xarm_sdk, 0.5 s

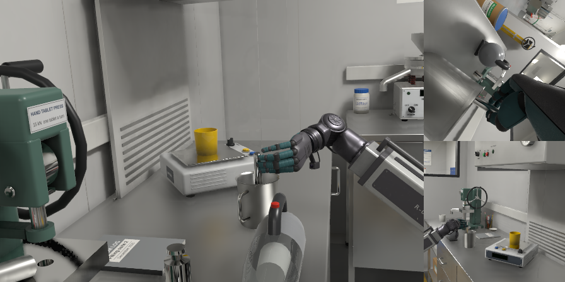R 451 -363 1010, 88 -46 -13, 45 89 -11, 12, tips 14 33 122, 21 59 122, 4 61 123, -12 61 119, -28 58 107. Camera 1062 494 1315, -48 -85 -22, -86 50 -6
arm.set_servo_cartesian([450.5, -362.9, 1009.9, -140.4, 79.9, -167.5])
arm.set_gripper_position(112)
arm.move_thumb(13.8, 32.6, 122.2)
arm.move_index(20.8, 59.2, 122.1)
arm.move_middle(3.8, 60.5, 123.4)
arm.move_ring(-12.1, 60.8, 119.0)
arm.move_little(-28.1, 58.1, 107.5)

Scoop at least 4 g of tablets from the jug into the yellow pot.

arm.set_servo_cartesian([447.7, -367.0, 1011.0, -135.8, 78.7, -163.1])
arm.set_gripper_position(4)
arm.move_thumb(19.5, 54.2, 113.2)
arm.move_index(21.0, 52.4, 120.1)
arm.move_middle(3.8, 53.5, 120.4)
arm.move_ring(-11.4, 57.2, 117.7)
arm.move_little(-28.0, 58.0, 107.5)
